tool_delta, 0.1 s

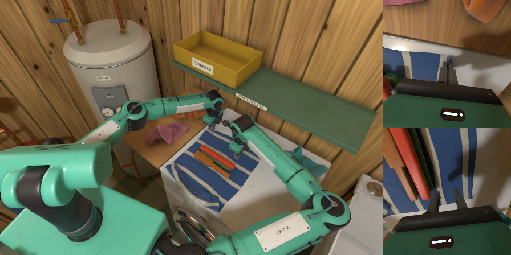R 192 829 569, 8 99 8, 65 -11 75, 36. L 85 886 768, 0 100 0, 65 0 76, 2. Base. Camera 899, -2 75 66, 100 3 0

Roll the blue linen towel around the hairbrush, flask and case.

R472530514495500500500 L500500500500500500498 B500500500
